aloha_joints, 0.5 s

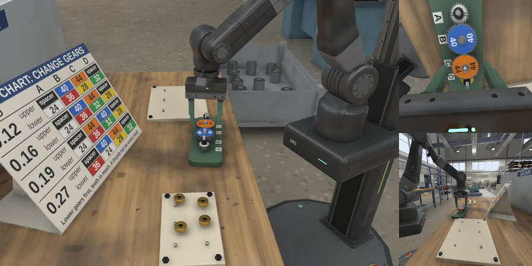R joints 9 31 97 0 52 115, 475 -134 62, 0 -1 -100, 83 -55 0, 66. Torso joints 393. Camera 924 622 529, -43 -75 -50, -87 49 0
[0.159, 0.537, 1.701, -0.007, 0.900, 2.004, 0.60, 0.393]

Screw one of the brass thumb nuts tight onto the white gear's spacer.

[0.009, 0.556, 1.541, -0.001, 1.046, 1.572, 0.27, 0.393]
